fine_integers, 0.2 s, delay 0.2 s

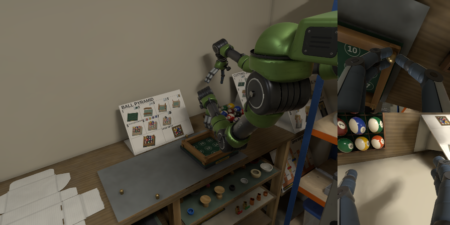R 831 -214 289, 16 31 -94, -11 95 30, 126, tips 0 -75 146, 12 74 147, -12 74 147. L 639 -24 87, 1 7 -100, 24 -97 -7, 6, tips 0 11 144, 12 -11 146, -12 -12 146. Base. Camera -251 716 741, 80 -42 -43, -49 -87 -8
83146,-21441,28864,-1178,29275,4630,12610,0,-7486,14558,1151,7365,14673,-1152,7366,14673,63925,-2391,8745,-30488,-3652,-317,591,0,1146,14367,1151,-1073,14565,-1152,-1237,14578,0,0,0

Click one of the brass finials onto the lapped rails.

83107,-21425,28875,-1180,29271,4625,12610,0,-7483,14560,1152,7360,14675,-1151,7360,14675,63880,-2318,7883,-30503,-3650,-306,0,0,-463,13595,1152,241,13975,-1151,364,13953,16,16,2
